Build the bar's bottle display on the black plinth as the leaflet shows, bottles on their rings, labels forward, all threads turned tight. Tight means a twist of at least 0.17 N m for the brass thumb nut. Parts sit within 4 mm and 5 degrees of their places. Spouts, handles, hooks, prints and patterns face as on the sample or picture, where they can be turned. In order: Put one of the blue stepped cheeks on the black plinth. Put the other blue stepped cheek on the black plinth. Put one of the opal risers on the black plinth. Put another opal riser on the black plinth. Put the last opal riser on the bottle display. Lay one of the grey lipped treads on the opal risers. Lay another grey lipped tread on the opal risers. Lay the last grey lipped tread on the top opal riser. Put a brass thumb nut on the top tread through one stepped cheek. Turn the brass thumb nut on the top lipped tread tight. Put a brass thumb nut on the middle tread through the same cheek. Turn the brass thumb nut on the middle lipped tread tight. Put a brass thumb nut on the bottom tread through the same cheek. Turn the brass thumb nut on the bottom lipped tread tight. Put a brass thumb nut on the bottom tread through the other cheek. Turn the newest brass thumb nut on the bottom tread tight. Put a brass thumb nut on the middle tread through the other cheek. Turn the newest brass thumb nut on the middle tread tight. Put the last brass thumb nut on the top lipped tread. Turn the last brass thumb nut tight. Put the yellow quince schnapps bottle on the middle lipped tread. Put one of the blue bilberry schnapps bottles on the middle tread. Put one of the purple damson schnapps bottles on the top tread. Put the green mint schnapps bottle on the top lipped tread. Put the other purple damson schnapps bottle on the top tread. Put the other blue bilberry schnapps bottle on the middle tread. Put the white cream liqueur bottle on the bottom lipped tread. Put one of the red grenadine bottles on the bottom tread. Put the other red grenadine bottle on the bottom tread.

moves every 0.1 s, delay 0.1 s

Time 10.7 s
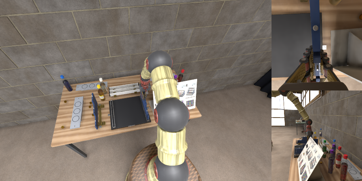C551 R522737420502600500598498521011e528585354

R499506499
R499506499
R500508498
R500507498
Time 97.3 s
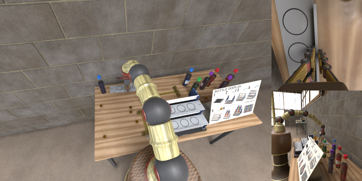C551 R482740446500600499515499401006e508610363

hold
R500491499
R500481499
R500464500
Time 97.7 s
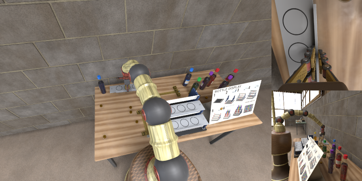C551 R482739445500600498515498401006e508609363

R502448498
R504437496
R506432495
R508431495
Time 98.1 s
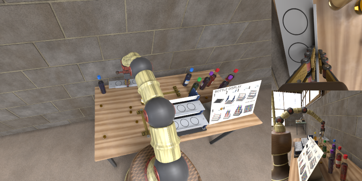C551 R483718445500600499515499401006e510596358

R512433493
R518435489
R523438486
R529446482
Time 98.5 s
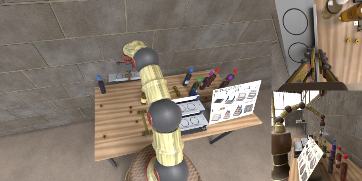C551 R489691441500600499516499401006e514579350

R534457479
R540471476
R545482474500499500500
R551493470
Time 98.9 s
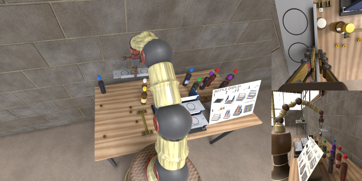C551 R506676432499600499516499401006e525562337

R555497467500499499500
R557499465
R557499466500499499500
R557500466
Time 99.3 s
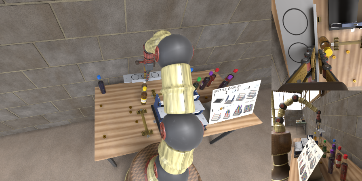C551 R527676420499600499517499402006e532556330

R557500466500499499500
R557500465
R557500466500499499500
R557502465
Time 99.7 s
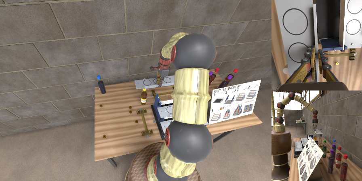C551 R551677406499600499519499402006e542550320

R557503466500499499500
R556504467
R553505468
R545507472
